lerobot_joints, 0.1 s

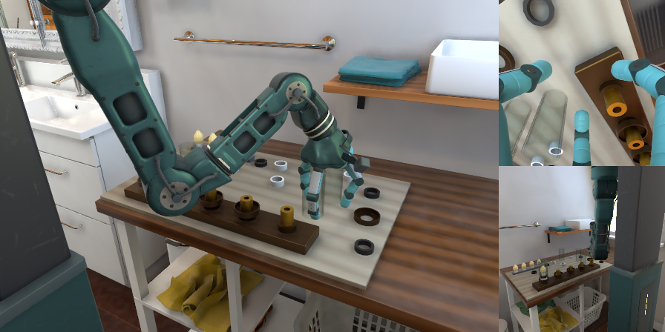R joints 35 8 119 -13 -90 -164, 373 -237 113, 0 1 -100, -56 83 1, 69, tips 0 -43 152, 37 21 152, -37 22 153. Torso joints 730. Base. Camera -256 -492 528, 74 51 -44, 55 -84 -4
{"j1.pos": 35.3, "j2.pos": 8.3, "j3.pos": 119.3, "j4.pos": -12.8, "j5.pos": -90.0, "j6.pos": -164.0, "grip.pos": 47, "thumb_x.pos": 0.0, "thumb_y.pos": -43.0, "thumb_z.pos": 152.0, "index_x.pos": 37.1, "index_y.pos": 21.4, "index_z.pos": 152.1, "middle_x.pos": -37.5, "middle_y.pos": 21.6, "middle_z.pos": 152.7, "t1.pos": 730.4, "forward.pos": 0.0, "left.pos": 0.0, "turn_left.pos": 0.0}

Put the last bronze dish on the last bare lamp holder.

{"j1.pos": 38.0, "j2.pos": 13.9, "j3.pos": 107.5, "j4.pos": -13.0, "j5.pos": -83.2, "j6.pos": -162.6, "grip.pos": 47, "thumb_x.pos": 0.0, "thumb_y.pos": -43.2, "thumb_z.pos": 152.0, "index_x.pos": 37.3, "index_y.pos": 21.6, "index_z.pos": 152.1, "middle_x.pos": -37.2, "middle_y.pos": 21.9, "middle_z.pos": 152.7, "t1.pos": 730.4, "forward.pos": 0.0, "left.pos": 0.0, "turn_left.pos": 0.0}
